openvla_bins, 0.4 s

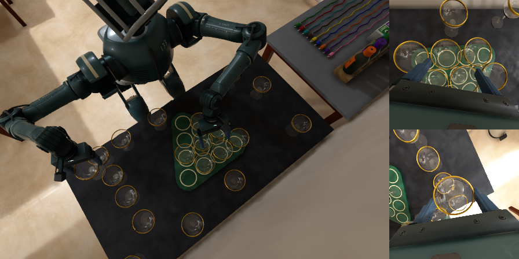R -394 133 797, 5 51 86, -95 30 -12, 87. L 86 46 916, 14 72 67, -95 30 -12, 104. Base. Camera 1044, 1 -33 -94

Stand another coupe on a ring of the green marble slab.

202 109 133 128 115 87 191 166 190 108 116 139 149 242 128 128 128
